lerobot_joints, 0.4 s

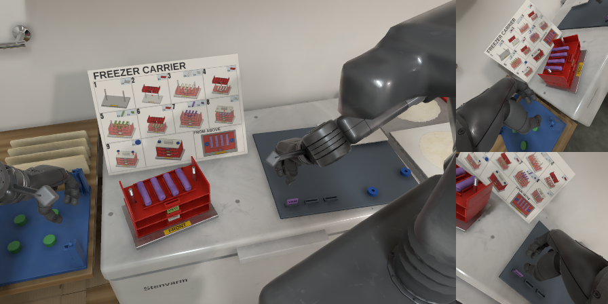R joints 104 51 -121 136 44 -80 108, 383 -201 125, 0 -2 -100, 97 -25 0, 14, tips 15 32 125, 24 61 126, 6 61 126, -10 40 66, -21 39 60. L joints 99 62 -102 93 107 -50 -22, 514 282 192, 0 0 -100, -68 73 0, 31, tips 15 -24 124, 23 -70 125, 6 -70 125, -10 -40 66, -21 -39 60. Torso joints 357. Base. Camera -43 246 782, 61 -39 -69, -54 -84 0
{"right_j1.pos": 103.6, "right_j2.pos": 50.7, "right_j3.pos": -120.8, "right_j4.pos": 135.5, "right_j5.pos": 43.9, "right_j6.pos": -79.6, "right_j7.pos": 108.4, "right_grip.pos": 15, "right_thumb_x.pos": 15.1, "right_thumb_y.pos": 32.2, "right_thumb_z.pos": 124.6, "right_index_x.pos": 23.6, "right_index_y.pos": 61.3, "right_index_z.pos": 126.0, "right_middle_x.pos": 6.4, "right_middle_y.pos": 61.4, "right_middle_z.pos": 125.6, "right_ring_x.pos": -9.8, "right_ring_y.pos": 40.4, "right_ring_z.pos": 66.0, "right_little_x.pos": -21.4, "right_little_y.pos": 39.0, "right_little_z.pos": 59.6, "left_j1.pos": 98.9, "left_j2.pos": 62.0, "left_j3.pos": -101.7, "left_j4.pos": 92.8, "left_j5.pos": 106.8, "left_j6.pos": -50.3, "left_j7.pos": -21.7, "left_grip.pos": 32, "left_thumb_x.pos": 15.2, "left_thumb_y.pos": -23.9, "left_thumb_z.pos": 124.0, "left_index_x.pos": 23.2, "left_index_y.pos": -69.7, "left_index_z.pos": 124.9, "left_middle_x.pos": 6.0, "left_middle_y.pos": -70.4, "left_middle_z.pos": 124.8, "left_ring_x.pos": -9.6, "left_ring_y.pos": -40.4, "left_ring_z.pos": 66.3, "left_little_x.pos": -21.2, "left_little_y.pos": -39.4, "left_little_z.pos": 60.1, "t1.pos": 356.9, "forward.pos": 0.0, "left.pos": 0.0, "turn_left.pos": 0.0}

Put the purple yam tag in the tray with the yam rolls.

{"right_j1.pos": 97.7, "right_j2.pos": 51.7, "right_j3.pos": -125.5, "right_j4.pos": 135.1, "right_j5.pos": 36.2, "right_j6.pos": -81.8, "right_j7.pos": 119.1, "right_grip.pos": 15, "right_thumb_x.pos": 15.2, "right_thumb_y.pos": 32.3, "right_thumb_z.pos": 124.6, "right_index_x.pos": 23.5, "right_index_y.pos": 61.2, "right_index_z.pos": 126.0, "right_middle_x.pos": 6.4, "right_middle_y.pos": 60.6, "right_middle_z.pos": 125.0, "right_ring_x.pos": -9.8, "right_ring_y.pos": 40.4, "right_ring_z.pos": 66.2, "right_little_x.pos": -21.2, "right_little_y.pos": 39.0, "right_little_z.pos": 59.7, "left_j1.pos": 99.3, "left_j2.pos": 62.1, "left_j3.pos": -101.6, "left_j4.pos": 92.9, "left_j5.pos": 106.9, "left_j6.pos": -50.6, "left_j7.pos": -21.6, "left_grip.pos": 33, "left_thumb_x.pos": 15.4, "left_thumb_y.pos": -23.5, "left_thumb_z.pos": 124.1, "left_index_x.pos": 23.2, "left_index_y.pos": -69.9, "left_index_z.pos": 124.9, "left_middle_x.pos": 6.0, "left_middle_y.pos": -70.5, "left_middle_z.pos": 124.9, "left_ring_x.pos": -9.6, "left_ring_y.pos": -40.4, "left_ring_z.pos": 65.5, "left_little_x.pos": -21.0, "left_little_y.pos": -39.4, "left_little_z.pos": 60.2, "t1.pos": 353.9, "forward.pos": -0.1, "left.pos": 0.2, "turn_left.pos": 0.0}
